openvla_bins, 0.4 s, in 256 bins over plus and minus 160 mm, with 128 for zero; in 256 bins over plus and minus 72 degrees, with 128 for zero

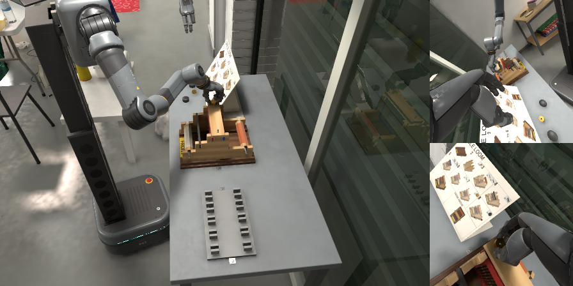R -9 -195 1479, -1 71 70, 84 -38 39, 18, tips 17 30 122, 25 65 124, 6 65 123, -13 40 64. L -141 -594 1628, 10 74 66, -23 -63 74, 52, tips 17 -12 124, 27 -81 125, 6 -81 125, -13 -40 66. Base. Camera 1105, 0 -71 -70

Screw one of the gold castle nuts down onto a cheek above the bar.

128 128 128 128 165 165 5 129 135 121 128 123 125 128 124 125 128 128 125 128 128 128 128 128 128 138 128 128 128 128 128 128 128 128 128 128 128 128 128 128 128
